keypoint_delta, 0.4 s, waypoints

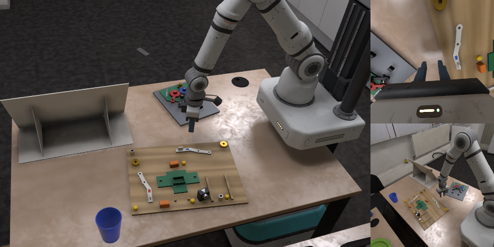R 90 1007 1088, 0 100 0, -10 0 -100, 28. Base. Camera 1076, 4 67 74, 100 -6 0

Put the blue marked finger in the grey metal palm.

R512514427504500498493500500 B500500500
